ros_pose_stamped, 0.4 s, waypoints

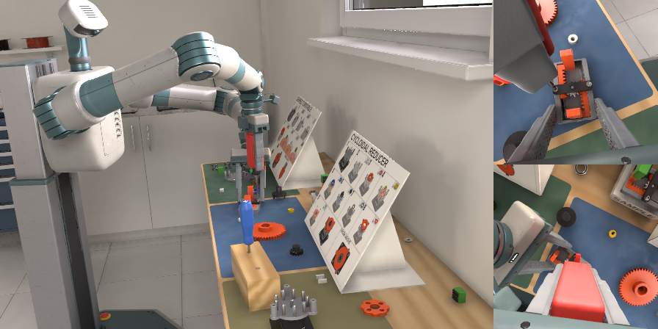R 575 -3 145, 0 0 -100, 48 -88 0, 42. L 548 36 18, -2 -47 -88, -100 4 0, 63. Base. Camera 716 -1596 606, -10 96 -28, 99 9 -6
right_pose: {position: {x: 0.5751, y: -0.0025, z: 0.1446}, orientation: {x: 0.968, y: 0.250, z: 0.001, w: 0.001}}
right_gripper: {position: 0.0418}
left_pose: {position: {x: 0.5483, y: 0.0360, z: 0.0180}, orientation: {x: 0.674, y: -0.698, z: 0.168, w: 0.173}}
left_gripper: {position: 0.0635}
base: {forward: 0.0000, left: 0.0000, turn_left: 0.000}

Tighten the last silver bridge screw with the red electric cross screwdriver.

right_pose: {position: {x: 0.5750, y: -0.0027, z: 0.1399}, orientation: {x: 0.968, y: 0.249, z: 0.001, w: 0.002}}
right_gripper: {position: 0.0198}
left_pose: {position: {x: 0.5483, y: 0.0361, z: 0.0182}, orientation: {x: 0.673, y: -0.699, z: 0.170, w: 0.174}}
left_gripper: {position: 0.0547}
